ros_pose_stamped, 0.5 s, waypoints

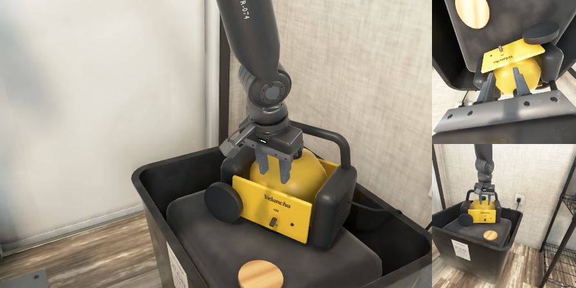R 703 20 321, 27 13 -95, -38 93 2, 39. Camera 285 -517 758, 41 77 -49, 88 -47 1
pose: {position: {x: 0.7026, y: 0.0203, z: 0.3211}, orientation: {x: -0.189, y: 0.970, z: 0.039, w: 0.147}}
gripper: {position: 0.0391}

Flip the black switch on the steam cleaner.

pose: {position: {x: 0.6843, y: 0.0081, z: 0.2291}, orientation: {x: -0.231, y: 0.942, z: 0.053, w: 0.237}}
gripper: {position: 0.0291}
